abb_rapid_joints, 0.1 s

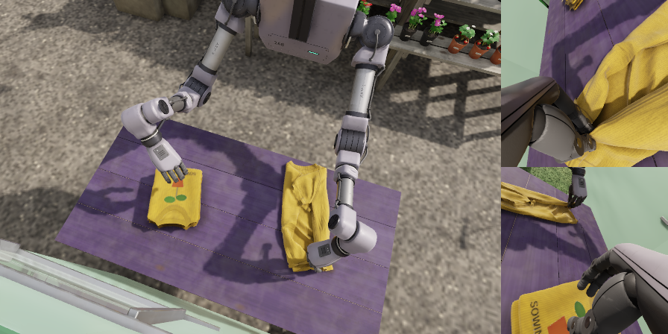R joints 38 16 98 53 -107 -37, 577 -256 159, 3 6 -100, 50 86 7, 36, tips 15 21 124, 23 73 125, 5 72 125, -13 73 122, -34 74 110. L joints 50 7 57 30 -87 -73, 682 285 47, 15 20 -97, -38 92 13, 0, tips 14 -38 125, 21 -51 126, 5 -50 127, -11 -47 121, -28 -49 109. Torso joints 391. Base. Camera 908 110 1138, -39 -13 -91, -33 94 1
T_ROB_R: MoveAbsJ [38.0,16.2,98.0,53.4,-107.1,-37.2], vmax, fine, tool0;
T_ROB_R: g_MoveTo 36.2;
T_ROB_R: Set_thumb [14.8,21.1,124.4];
T_ROB_R: Set_index [22.8,72.6,125.3];
T_ROB_R: Set_middle [5.0,72.0,124.9];
T_ROB_R: Set_ring [-13.1,72.5,121.6];
T_ROB_R: Set_little [-33.6,73.7,109.6];
T_ROB_L: MoveAbsJ [49.8,7.3,57.1,29.7,-86.9,-73.4], vmax, fine, tool0;
T_ROB_L: g_MoveTo 0.0;
T_ROB_L: Set_thumb [13.7,-37.5,124.8];
T_ROB_L: Set_index [20.7,-50.9,125.8];
T_ROB_L: Set_middle [5.0,-49.5,126.6];
T_ROB_L: Set_ring [-10.7,-46.5,121.5];
T_ROB_L: Set_little [-28.4,-48.6,109.4];
Set_torso [390.6];
Set_base [0.0,0.0,0.0];

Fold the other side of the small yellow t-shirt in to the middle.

T_ROB_R: MoveAbsJ [38.0,16.2,97.9,53.4,-107.1,-37.3], vmax, fine, tool0;
T_ROB_R: Set_thumb [15.0,21.4,124.3];
T_ROB_R: Set_index [22.4,72.7,125.2];
T_ROB_R: Set_ring [-13.4,72.5,121.6];
T_ROB_R: Set_little [-34.0,73.8,109.6];
T_ROB_L: MoveAbsJ [49.6,6.9,55.8,29.7,-85.4,-74.1], vmax, fine, tool0;
T_ROB_L: g_MoveTo 0.5;
T_ROB_L: Set_thumb [21.1,-79.0,101.4];
T_ROB_L: Set_index [18.8,-25.7,112.9];
T_ROB_L: Set_middle [5.0,-35.5,118.5];
T_ROB_L: Set_ring [-10.3,-46.5,121.4];
Set_base [0.0,-0.1,0.0];
